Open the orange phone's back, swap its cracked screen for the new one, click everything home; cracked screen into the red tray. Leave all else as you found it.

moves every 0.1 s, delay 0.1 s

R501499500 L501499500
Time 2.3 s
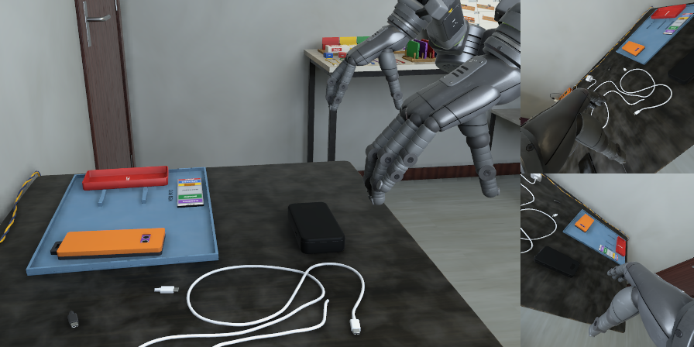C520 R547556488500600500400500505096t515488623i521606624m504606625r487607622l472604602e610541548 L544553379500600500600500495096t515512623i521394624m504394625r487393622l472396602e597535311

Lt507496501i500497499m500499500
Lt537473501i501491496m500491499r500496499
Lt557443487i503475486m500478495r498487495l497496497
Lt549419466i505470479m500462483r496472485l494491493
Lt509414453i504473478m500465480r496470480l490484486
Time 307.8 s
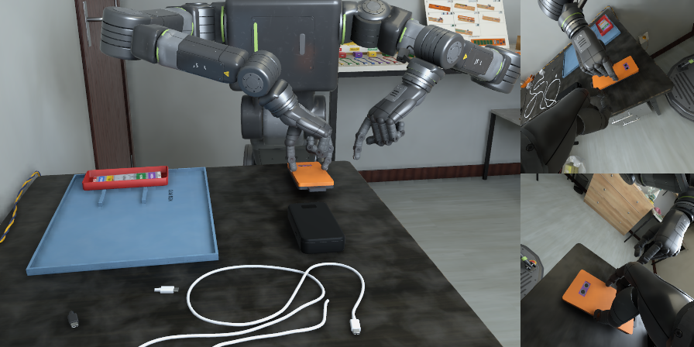C520 R525593514501600500600499508034t515512625i515577625m506545563r490542557l478541552e430529536 L564586509511599503596489527000t533423594i529390621m506459564r490463559l478463555e637554563

R476486481500513500500e483488508
R468493475500517500500e480493510
R467497473500518500500e481494510
R466498473500518500500e482495510
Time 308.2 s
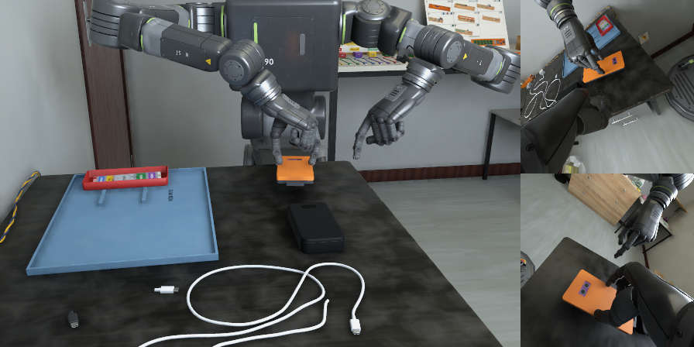C520 R516589506500600500600500490034t515512625i515577625m506545563r490542556l478542551e425524539 L564585509511599503596489527000t533423594i529390621m506459564r490463559l478463555e637554563

R466499473500518500500e484496509
R466498472499518500500e486495509
R467498473499518500500e487495509
R467498473500518500500e489496508
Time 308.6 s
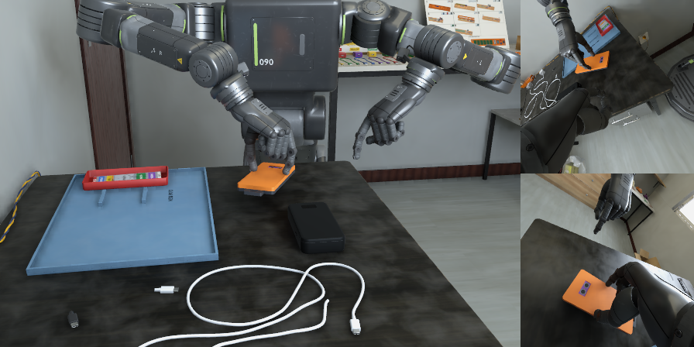C520 R503589494500600500594500466034t515512625i515577625m506545563r490542556l478542551e418522543 L564585509511599503596489527000t533423594i529390621m506459564r490463559l478463555e637554563

R466499473500518500500e492496506
R466499472500518500500
R467499473499518500500
R467499473499518500500
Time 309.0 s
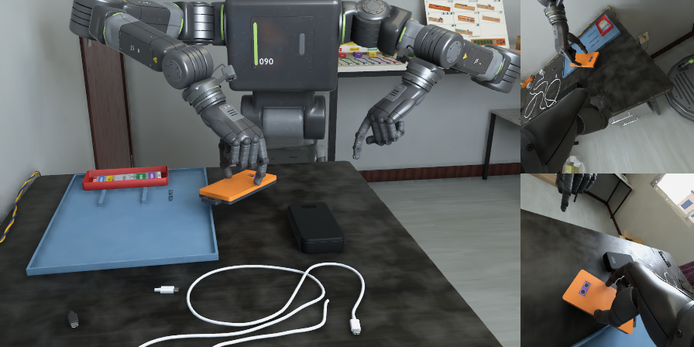C520 R490589483501600500582499443034t515512625i515577625m506545563r490542556l478542551e413520546 L564586509511599503596489527000t533423594i529390621m506459564r490463559l478463555e637554563

R467498474500518500500
R467498473500518501500
R467498473500518501500e502494500
R467498473499518500500
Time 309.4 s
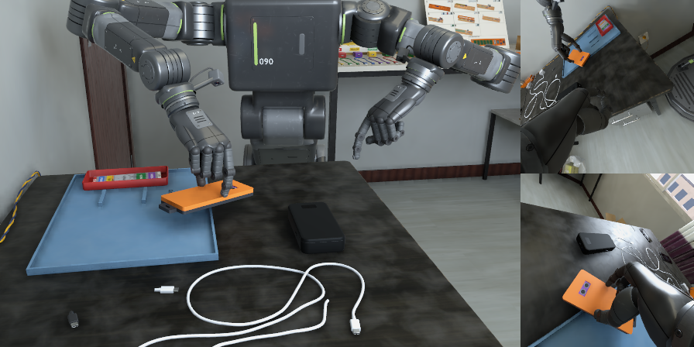C520 R477589471500600500566500425034t515512625i515577625m506545563r490542556l478542551e412520547 L564586509511599503596489527000t533423594i529390621m506459564r490463559l478463555e637554563

R467498473499518500500
R467498473500518500500
R467499473500518501500
R467499473499518501500
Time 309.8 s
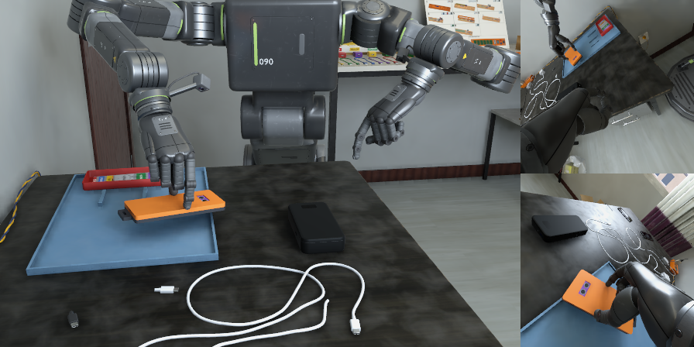C520 R464589460501600500545500410034t515512625i515577625m506545563r490542556l478542551e413519546 L564586509511599503596489527000t533423594i529390621m506459564r490463559l478463555e637554563

R468498474499518500500e511501492
R468498473500518500500
R468499474500517500500
R470505476500516501500
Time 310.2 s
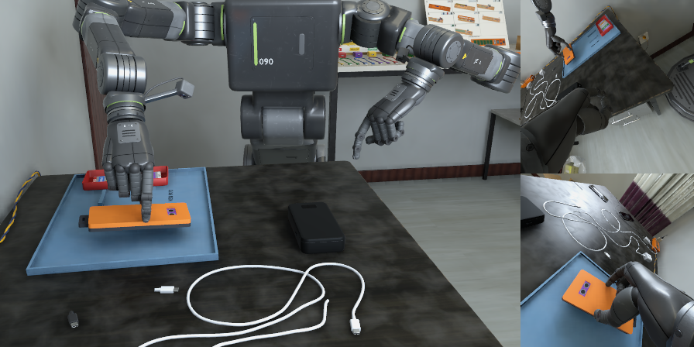C520 R451589448500600500521500402034t515512625i515577625m506545563r490542556l478542551e417520544 L564585509511599503596489527000t533423594i529390621m506459564r490463559l478463555e637554563

R476511481499513501500
R487517489499508501500
R494520497
R499513501
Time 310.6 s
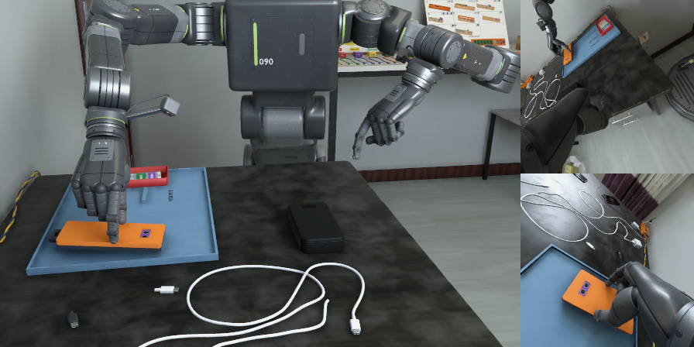C520 R443594441500600500506500400034t515512625i515577625m506545563r490542556l478542551e422525540 L564586509511599503596489527000t533423594i529390621m506459564r490463559l478463555e637554563

hold
R500502501500500500500
hold
hold
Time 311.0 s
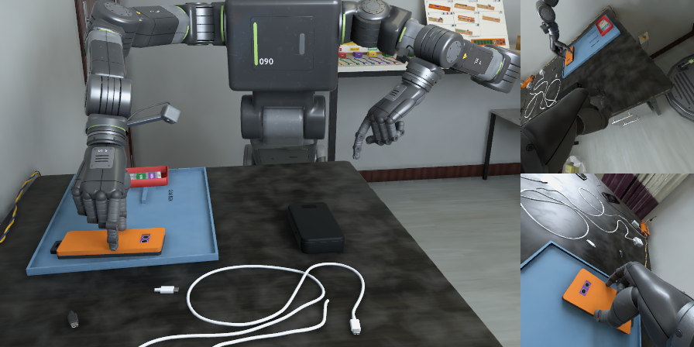C520 R443596441500600499505499400034t515512625i515577625m506545563r490542556l478542551e423527540 L564585509511599503596489527000t533423594i529390621m506459564r490463559l478463555e637554563

hold
Rt502527495i503476495r500500501l500500501
Rt500515498i501489498m500499505r500500503l501498502
Rt500501500i500504500m500501507r500498508l500499504
Rt499496500i499509500m500499510l500498505
Rt500495500i500511500r500499503
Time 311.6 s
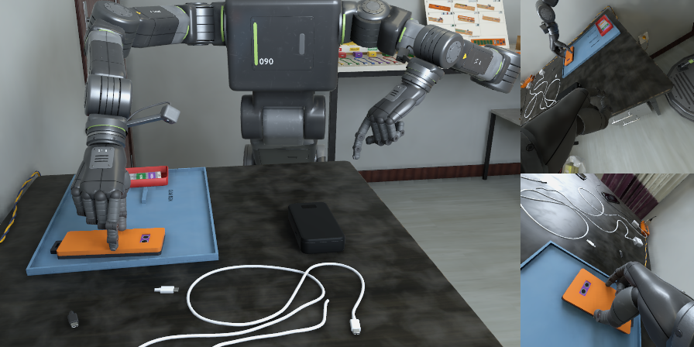C520 R443596441500600499505499400034t515511625i515577625m506544567r490541560l478540553e423527539 L564586509511599503596489527000t533423594i529390621m506459564r490463559l478463555e637554563

Rt500495500i500511500r500500502l500500502
Rt500495500i500503500m500500501r500500502l501500502
R500502503i500499500
R500496503t500490499i500503500r500500502
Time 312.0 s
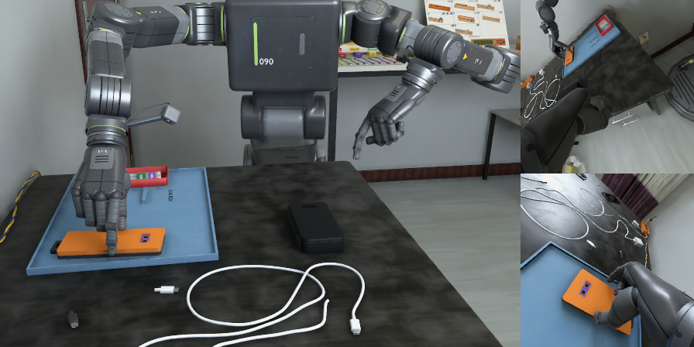C520 R443596441500600499505499400042t515509625i515588625m506543574r490540564l478540557e423527539 L564586509511599503596489527000t533423594i529390621m506459564r490463559l478463555e637554563

R500486504t500482499i500509500r500500501l500500502
R500475509t500478497i500514499e492480506
R501467516t500486498i500514498l500500501e486472511
R501470520t500495499e485473513
